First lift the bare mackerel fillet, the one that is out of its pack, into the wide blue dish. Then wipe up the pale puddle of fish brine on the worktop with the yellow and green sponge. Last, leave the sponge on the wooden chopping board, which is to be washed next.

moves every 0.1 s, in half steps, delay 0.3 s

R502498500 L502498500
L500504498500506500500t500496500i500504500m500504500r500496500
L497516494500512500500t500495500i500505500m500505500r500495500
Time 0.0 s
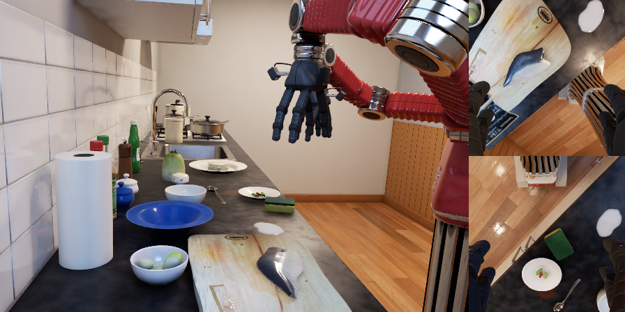C509 R564529542500600500439500421126t518426647i518574647m482574647r482426647e624504585 L539518450500600500561500579126t518574647i518426647m482426647r482574647e565474374

L493538489500526500500t500495500i500505500m500505500r500495500
L488562483500542500500t500496500i500504500m500504500r500496500
L483580480500556500500t500497500i500503500m500503500r500497500
L481586480500560500500t500497502i500506502m500506502r500494502
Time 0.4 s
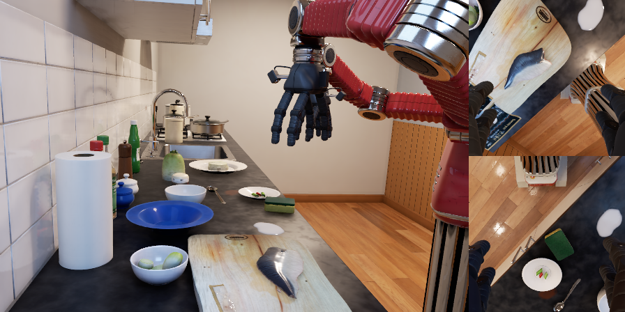C509 R564529542500600500439500421126t518426647i518574647m482574647r482426647e624504585 L538524449500600500571500570120t518568647i518432647m482432647r482568647e565478373

L481592478500564500500t500487503i500522503m500522503r500478503
L481590478500562502500t500500499i500500499m500500499r500500499
L483590480500562502500t500495500i500508501m500508501r500492501e504628500
L483582480500558500500t500506498i500489498m500489498r500511498e517580492
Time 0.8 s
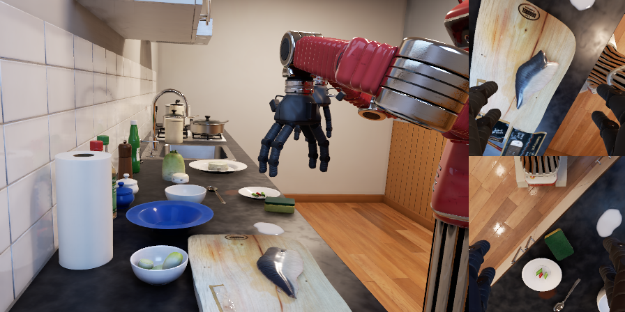C509 R564529542500600500439500421126t518426647i518574647m482574647r482426647e624504585 L534543445500600500594499534097t518559649i518445649m482445649r482555649e562499370

R502496500 L488566481498548500500i500492498m500492498r500508498e519540490
L493542489498532502500e511520495
L495522495500518502500e507508495
L498508498e504506498
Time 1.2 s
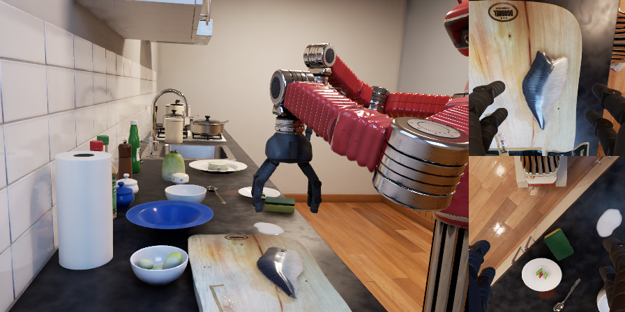C509 R564529542500600500439500421126t518426647i518574647m482574647r482426647e624504585 L531558441501600500600499500109t518564647i518438648m482438648r482562648e564518369

L500500498
hold
hold
L502504498
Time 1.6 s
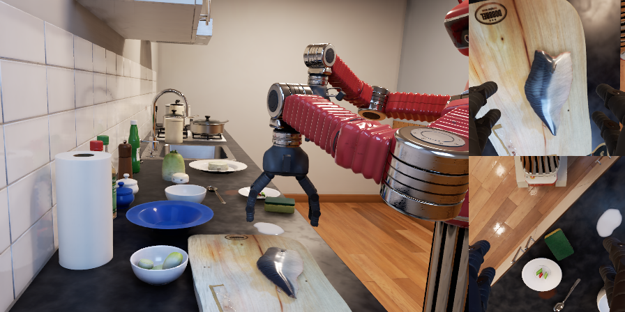C509 R564529542500600500439500421126t518426647i518574647m482574647r482426647e624504585 L530561440500600500600500492114t518565647i518435646m482435646r482565646e565520368

L501516492
L502540482e519530494
L501564472e533538486
L501574472498502500500e536544483
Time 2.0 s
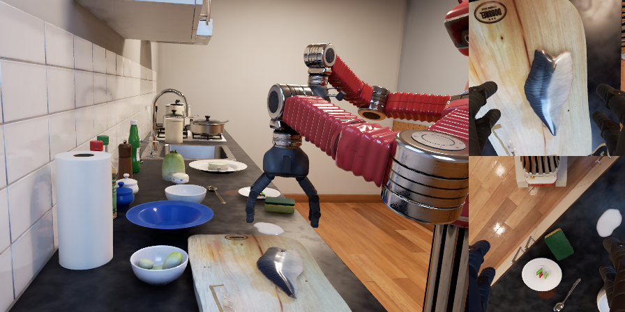C509 R564529542500600500439500421126t518426647i518574647m482574647r482426647e624504585 L530564439500600500600500492114t518565647i518435646m482435646r482565646e566522368

L501574478e531542490
L501558488e521528493
L501540494e514516496
L502526498e506508499
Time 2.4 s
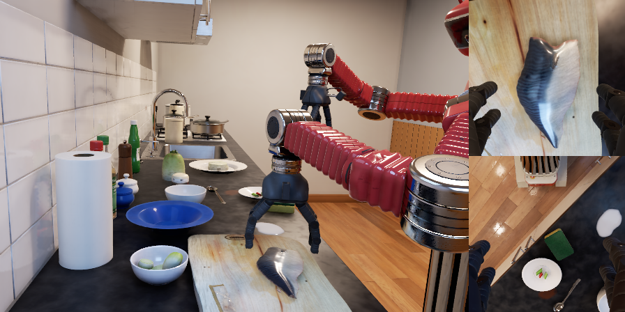C509 R564529542500600500439500421126t518426647i518574647m482574647r482426647e624504585 L530579434500600500600500491114t518565647i518435646m482435646r482565646e572530366

L502518500e502502500
L500512500
hold
hold
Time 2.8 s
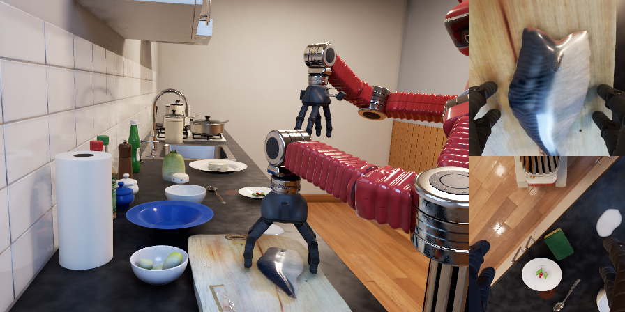C509 R564529542500600500439500421126t518426647i518574647m482574647r482426647e624504585 L530584434500600500600500491115t518565647i518434646m482435646r482566646e574532366

Lt500499500i500501500m500501500r500498500
L502504500t500495500i500505500m500504500r500495500
L502500500t500491500i500508500m500508500r500491500
L504500500t500488501i500511501m500511501r500488501
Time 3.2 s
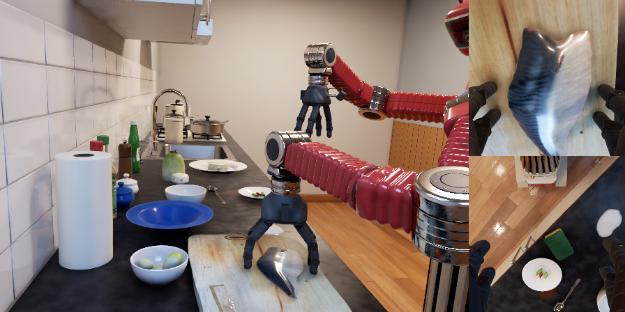C509 R564529542500600500439500421126t518426647i518574647m482574647r482426647e624504585 L530584434500600500600500491115t518566646i518435646m482435646r482566646e574532365

L506500499t500489501i500513501m500512501r500488501
L508500497i500513501m500513501r500488501
L508502497t500494500i500513500m500512500r500488500
Lt500495500i500512500m500512500r500488500
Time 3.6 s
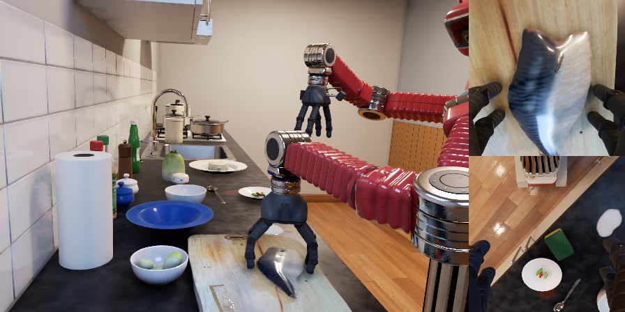C509 R564529542500600500439500421126t518426647i518574647m482574647r482426647e624504585 L530584434500600500600500491097t518557647i518443646m482443646r482556646e574532365

L508502499t500494500i500512500m500512500r500488500
L508502499t500492500i500513500m500512500r500487500
L508502499t500491500i500513500m500512500r500487500
L508502499t500491500i500512500m500512500r500488500
